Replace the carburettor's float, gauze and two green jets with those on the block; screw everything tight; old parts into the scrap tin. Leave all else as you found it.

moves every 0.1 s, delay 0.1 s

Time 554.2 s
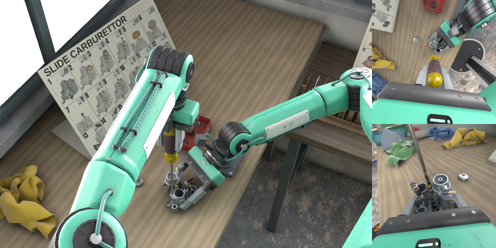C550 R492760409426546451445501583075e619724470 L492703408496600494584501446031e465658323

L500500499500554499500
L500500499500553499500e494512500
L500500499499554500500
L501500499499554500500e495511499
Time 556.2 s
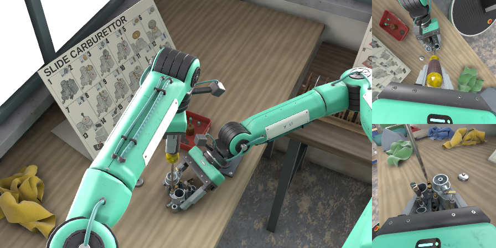C550 R492760409426546451445501583075e619724470 L492702408492600498528500404031e464659323

L501499498501447500500e506491502
L501500498501447501500
L501499498500448500500e505492500
L501500498500448500500
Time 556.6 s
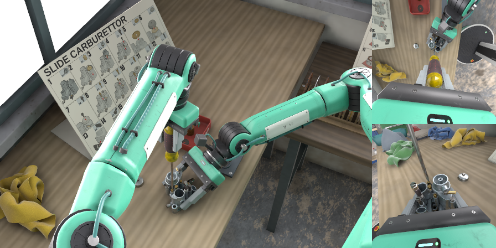C550 R492760409426546451445501583075e619724470 L493702408496600494588500452031e467655323

L501500498501448500500e503492498
L501500499501448500500
L501499499501451500500e503491497
L501500499500469500500
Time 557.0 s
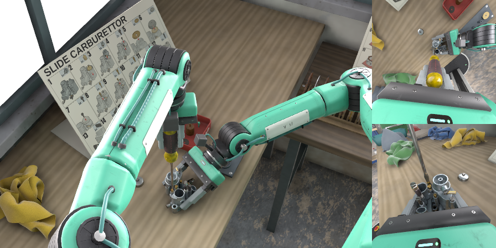C550 R492760409426546451445501583075e619724470 L493703408502600493596500528031e468651321

L500500498500489500500
hold
L499500497
L498500496
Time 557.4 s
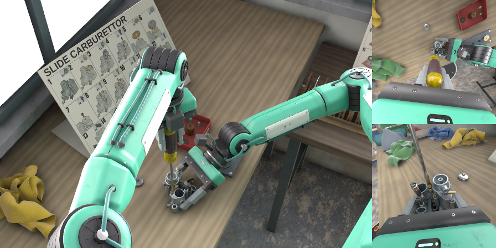C550 R492760409426546451445501583075e619724470 L493703408503600494589500545031e468650321

L498500496
L500501498
L501501499
hold
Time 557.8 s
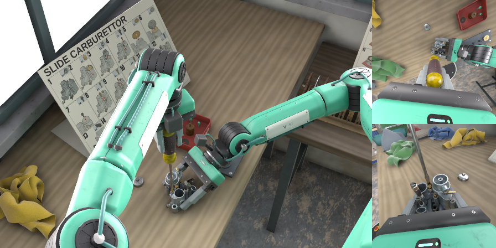C550 R492760409426546451445501583075e619724470 L493703407504600494589499545031e467651320

hold
hold
L500500498500522500500
L500500499500545500500e498510507
